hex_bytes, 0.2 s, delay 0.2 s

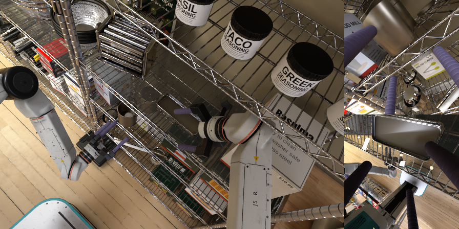R 157 623 307, -41 83 38, 89 28 36, 110. L -90 939 432, 64 -10 76, 70 50 -52, 116. Camera 937, 15 86 48, 99 -17 0

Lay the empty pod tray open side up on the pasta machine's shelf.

7086977CB7F581D8230DC8237A86BA7B177880B000
